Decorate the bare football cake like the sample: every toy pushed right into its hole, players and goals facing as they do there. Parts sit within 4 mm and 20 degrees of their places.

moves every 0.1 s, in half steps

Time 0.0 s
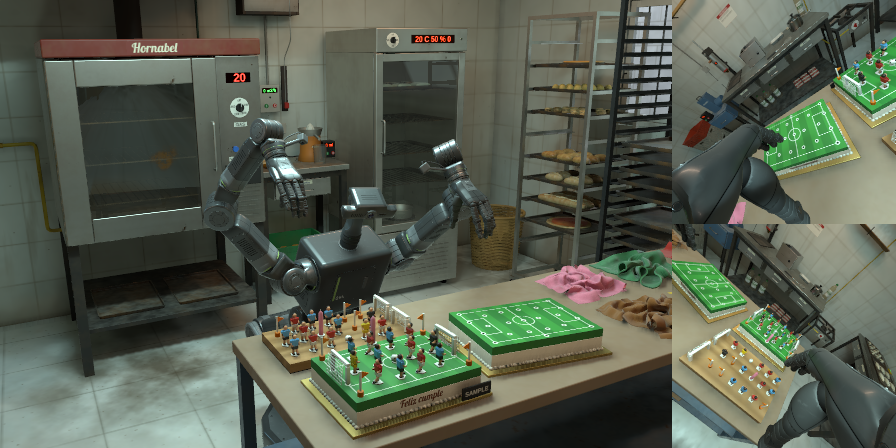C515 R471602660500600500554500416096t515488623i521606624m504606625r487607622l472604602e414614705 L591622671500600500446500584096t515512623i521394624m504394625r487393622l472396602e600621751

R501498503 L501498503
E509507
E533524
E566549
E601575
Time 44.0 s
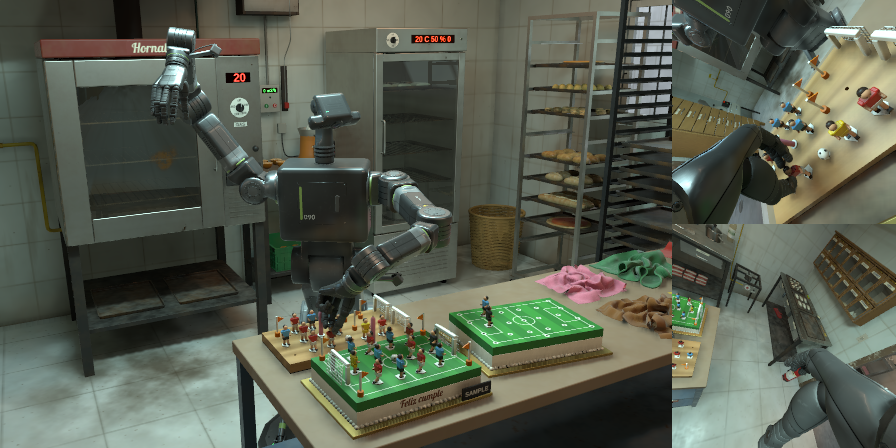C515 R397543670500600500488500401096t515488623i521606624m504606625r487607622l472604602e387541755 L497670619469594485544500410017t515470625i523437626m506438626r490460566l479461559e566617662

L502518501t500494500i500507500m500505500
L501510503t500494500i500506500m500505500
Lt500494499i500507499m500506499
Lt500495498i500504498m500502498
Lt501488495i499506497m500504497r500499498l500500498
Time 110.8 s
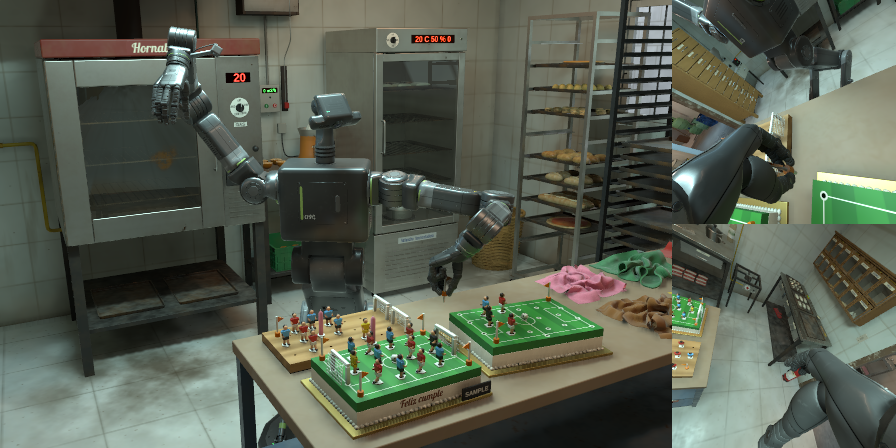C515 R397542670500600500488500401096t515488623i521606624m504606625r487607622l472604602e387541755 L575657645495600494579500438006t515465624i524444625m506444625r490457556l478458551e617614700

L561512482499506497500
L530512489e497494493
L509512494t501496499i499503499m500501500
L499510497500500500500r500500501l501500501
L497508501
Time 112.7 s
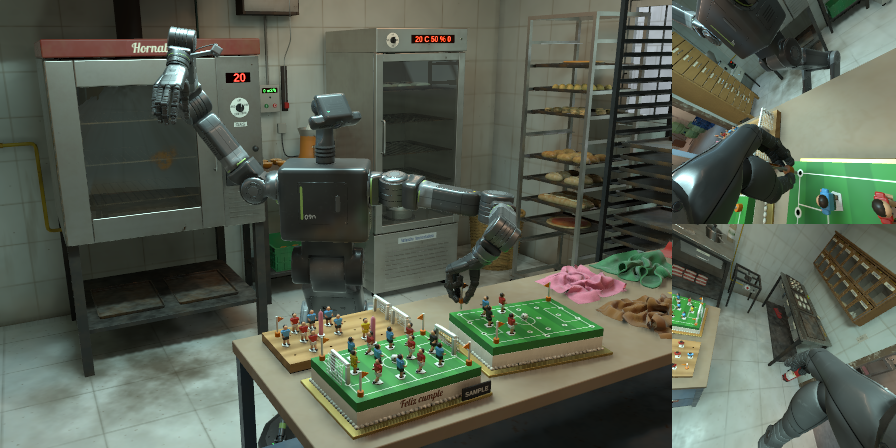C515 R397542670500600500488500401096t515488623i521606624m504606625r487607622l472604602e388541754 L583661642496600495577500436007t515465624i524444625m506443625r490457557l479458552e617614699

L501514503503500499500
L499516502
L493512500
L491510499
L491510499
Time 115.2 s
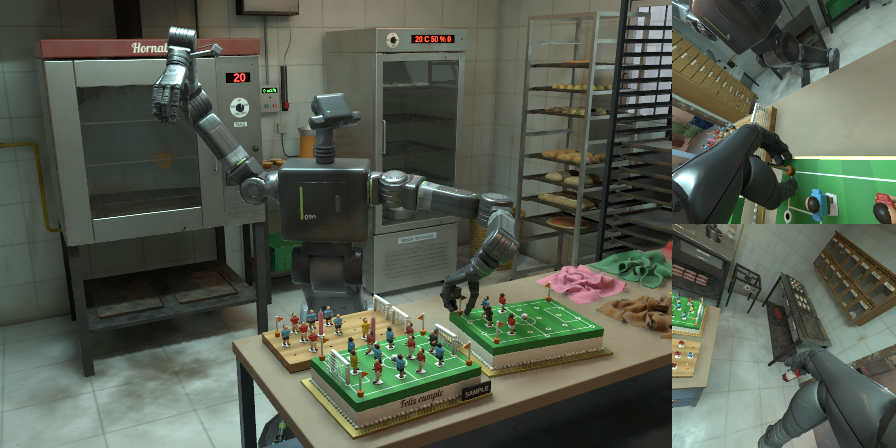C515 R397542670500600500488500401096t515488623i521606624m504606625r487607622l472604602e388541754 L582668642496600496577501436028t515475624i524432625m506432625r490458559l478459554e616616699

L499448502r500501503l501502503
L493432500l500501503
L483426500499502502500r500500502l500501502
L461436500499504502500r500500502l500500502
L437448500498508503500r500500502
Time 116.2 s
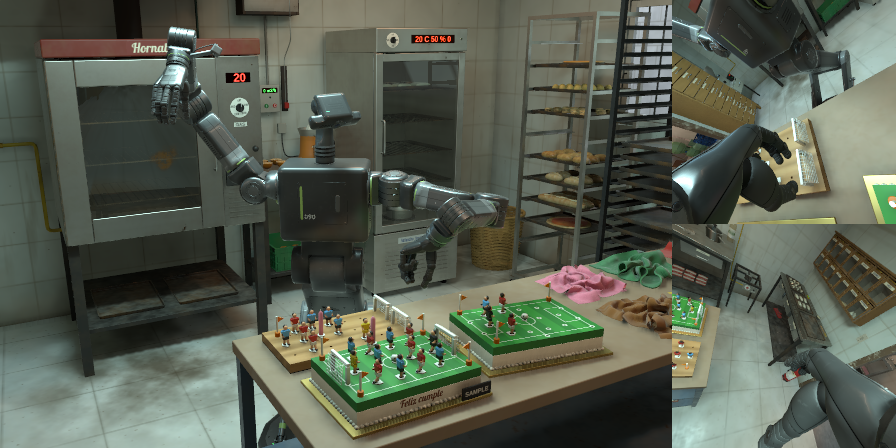C515 R397542670500600500488500401096t515488623i521606624m504606625r487607622l472604602e387541755 L550648642489599491568501427031t514476624i524430625m506430625r490460566l478462559e610613689

L372504499493514507500e451508447
L372510499493514507500e445506445
L372514499493514507500e440510446
L372518499493514510500e434518447
L372520499493514510500e429518448
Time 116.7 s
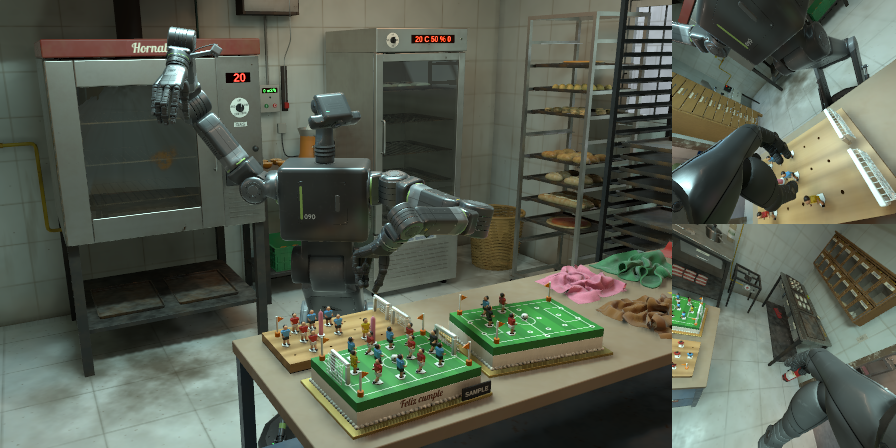C515 R397542670500600500488500401096t515488623i521606624m504606625r487607622l472604602e387541755 L518652641482598487559500419031t514476624i524430625m506430625r490460566l478462560e596616676

L373522497494514508500e422518451
L373522497494514508500e415518454
L375524499493514510500e410518458
L374526500493514510500e407518463
L384526500494512508500e409516469
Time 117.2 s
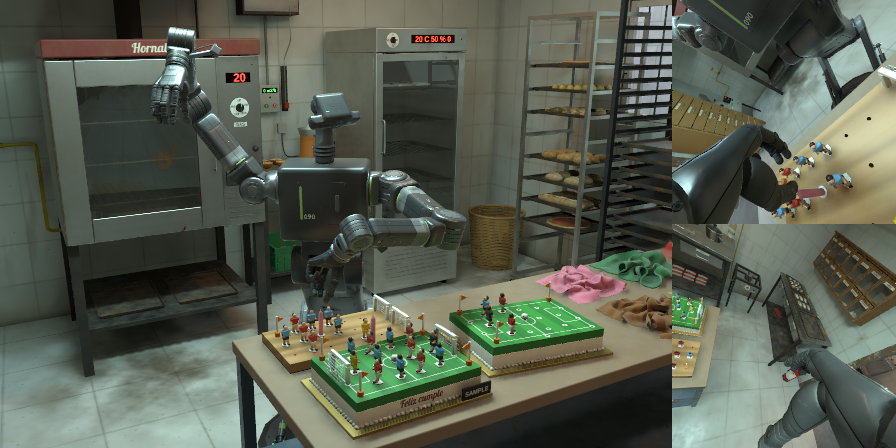C515 R397543670500600500488500401096t515488623i521606624m504606625r487607622l472604602e387541755 L487658640474595485549500413031t514476624i524430625m506430625r490460566l478462560e575620665

L398524500495510507500e417516477
L422524500495508507500e433516485
L448522501497506505500e454514493
L473518501e475510497
L490516500e490508500
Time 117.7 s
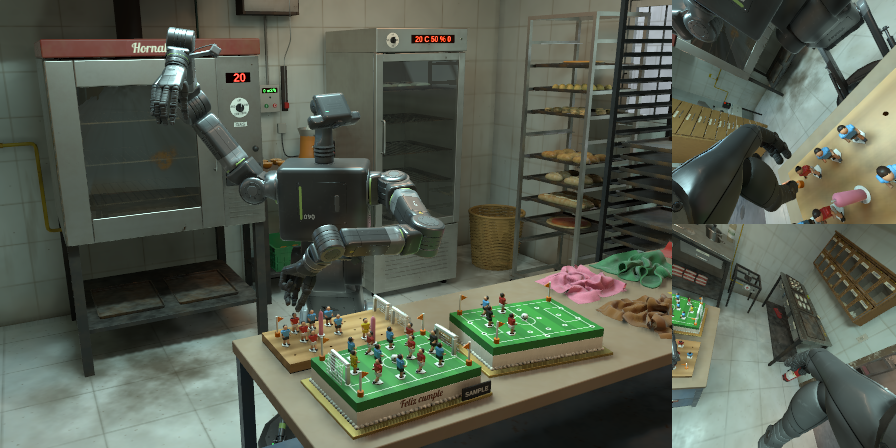C515 R397543670500600500488500401096t515488623i521606624m504606625r487607622l472604602e387541755 L472663640470594485545500411031t514476624i524430625m506430625r490460566l478462560e560623661

L500514500
L503510502
L503506502
hold
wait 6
L503498502
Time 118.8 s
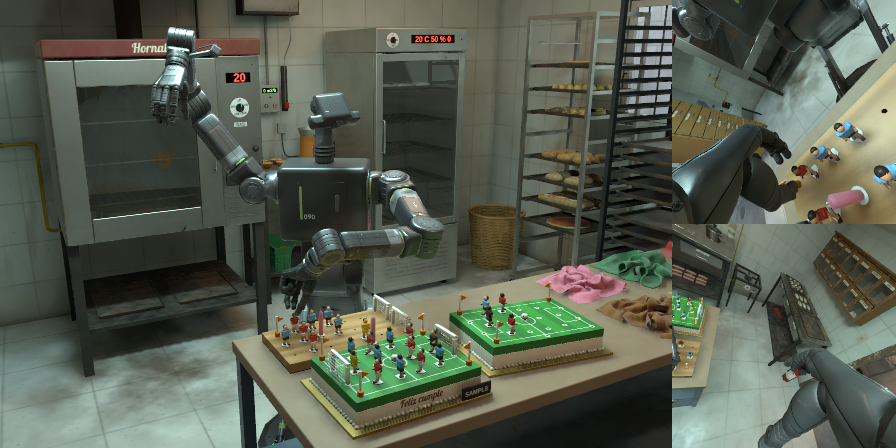C515 R397543670500600500488500401096t515488623i521606624m504606625r487607622l472604602e387541755 L472665640470594485545500411031t514476624i524430625m506430625r490460566l478462560e560624662

hold
L504498501
hold
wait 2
L502512501501502503500t501496500i500505500m500505500
L502528501
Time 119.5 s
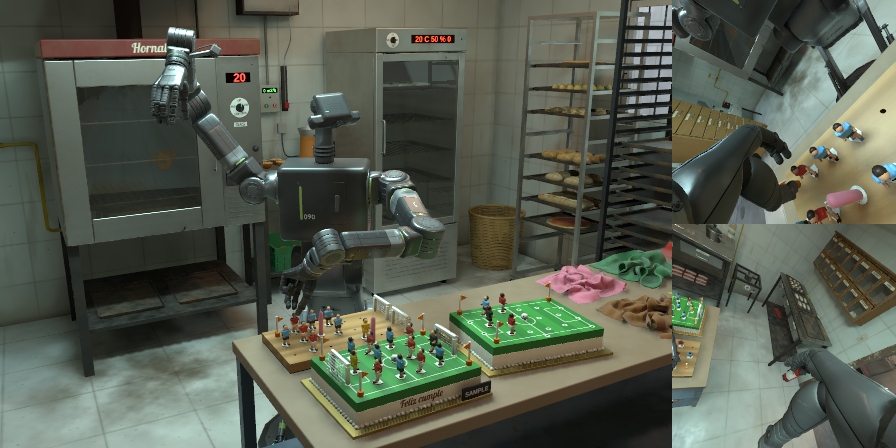C515 R397542670500600500488500401096t515488623i521606624m504606625r487607622l472604602e387541755 L472666640470594485544500410029t515476624i524431625m506431625r490460566l478461560e560625662

L501536503i500505500
L502530501t500497500i500505500m501505500
L502518501i500505500
L502508501t500497500i500505500m500505500
Lt500497500i500505500m500505500
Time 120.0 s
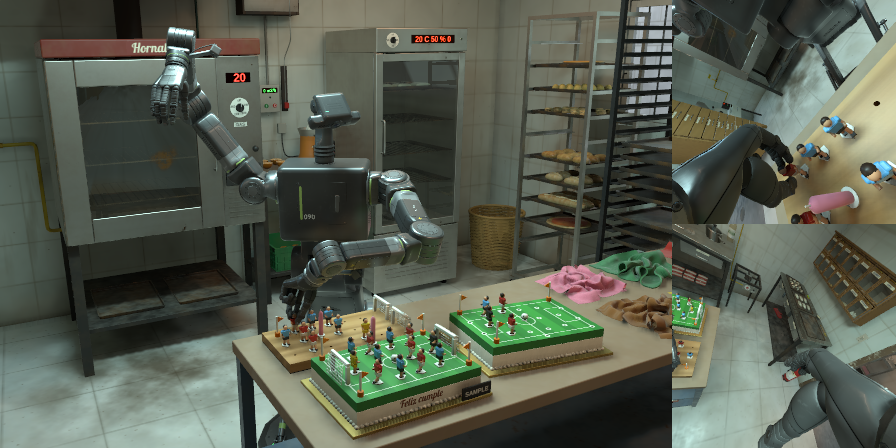C515 R397543670500600500488500401096t515488623i521606624m504606625r487607622l472604602e387541755 L472672640469594485544500410017t515471624i524439625m507439625r490460566l478462560e560629663

Lt500497500i500505500m500505500
Lt500497500i500505500m500505500
Lt500497500i500505500m500505500
Lt500499500i500501500m500501500
Lt500493498i499503498m500503498r500500499l501499499
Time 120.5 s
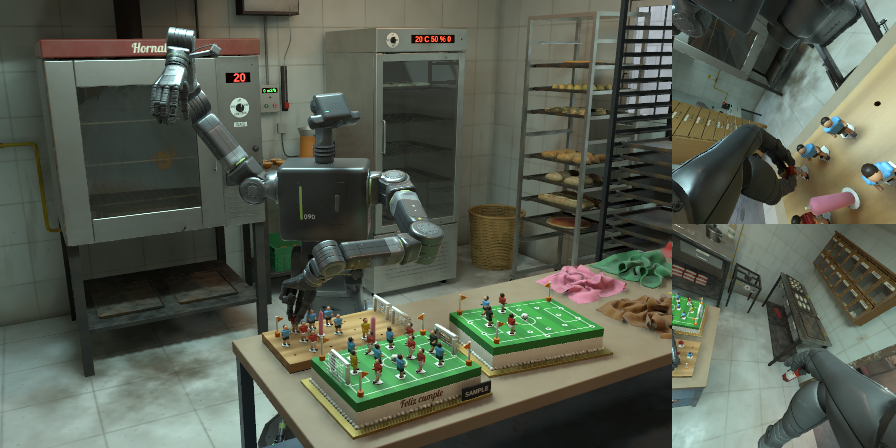C515 R397542670500600500488500401096t515488623i521606624m504606625r487607622l472604602e387541755 L472672640469594485544500410009t515469624i524445626m507445626r490460566l478461560e560629663

L503498499t501486495i498506497m499505496r500500497l501499497
L503494499t502483494i498508497m499507496
L502484501r500500497l501500497
L503472502i498509497m499508497r500500497l500500498
L503460502l500500498
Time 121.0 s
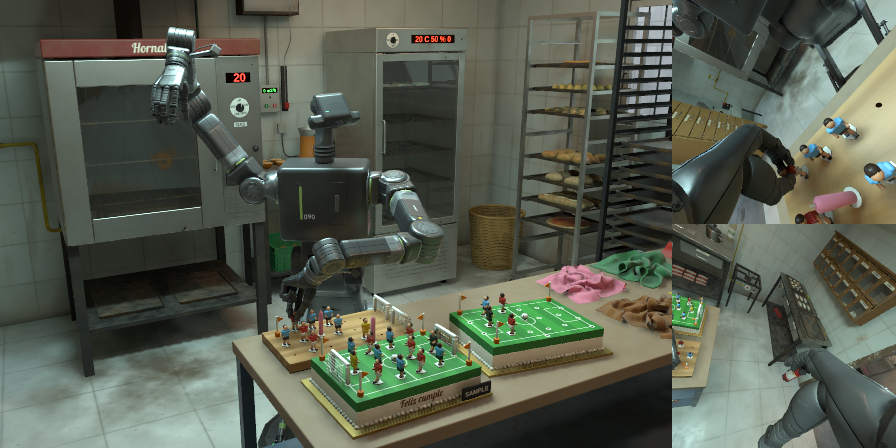C515 R397543670500600500488500401096t515488623i521606624m504606625r487607622l472604602e387541755 L472670640469594485544500410007t515467623i524444626m506445625r490460562l479461556e560628662

L507452500r500500497l500500498e506472495
L520446499500494500500
L544444499500488500500t501485495r500499497l500499498
L583444496500476500500
L615446495500466500500e615476533
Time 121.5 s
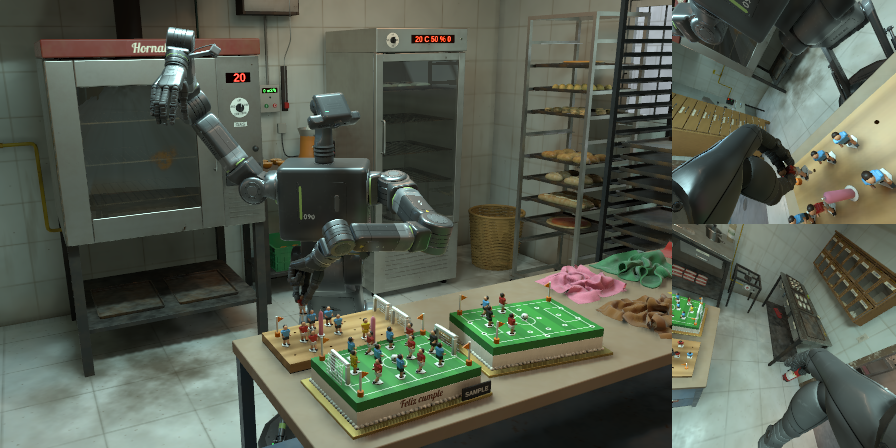C515 R396543670500600500488500401096t515488623i521606624m504606625r487607622l472604602e387541755 L479658640470594483551500414007t515467624i523444626m505445625r490459558l479460553e569622663

L632452491500462500500r500499499l500499498e628474547
L634456493500462500500
L634464493500460500500
L634470493500460500500r499499499
L634478493501460498500e596480579
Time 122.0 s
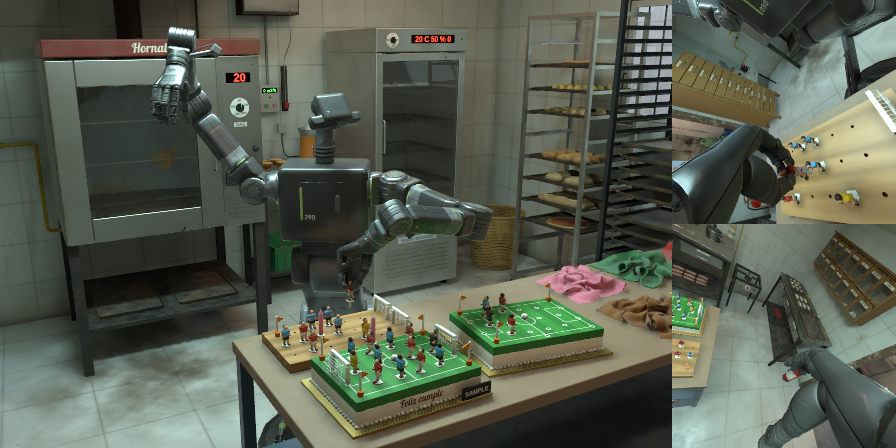C515 R397542670500600500488500401096t515488623i521606624m504606625r487607622l472604602e388541754 L512648637477594473576500435007t515467624i523445626m505445625r490458557l478459551e598617678

L632480491501462498500
L632484491501462498500
L632488491500462500500
L632494491501460498500
L631494490501460498500
